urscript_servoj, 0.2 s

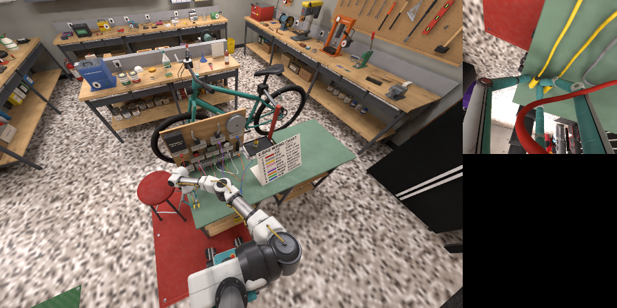R joints 68 -13 -98 43 98 -93 147, 456 124 14, -47 -10 -88, 2 -99 10, 15, tips 0 -28 199, 6 3 200, -6 3 199. Torso joints 486. Base. Camera 12 -24 1165, 57 -17 -80, -30 -95 -1
servoj([1.1861, -0.2301, -1.7075, 0.7424, 1.7128, -1.6260, 2.5635])
rq_move(233)
set_thumb([0.000, -0.028, 0.199])
set_index([0.006, 0.003, 0.200])
set_middle([-0.006, 0.003, 0.199])
set_torso([0.486])
set_base([0.000, 0.000, 0.0000])

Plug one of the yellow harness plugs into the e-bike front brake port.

servoj([1.1844, -0.2328, -1.7096, 0.7356, 1.7106, -1.6264, 2.5625])
rq_move(236)
set_thumb([0.000, -0.027, 0.200])
set_index([0.003, 0.002, 0.200])
set_middle([-0.004, 0.002, 0.199])
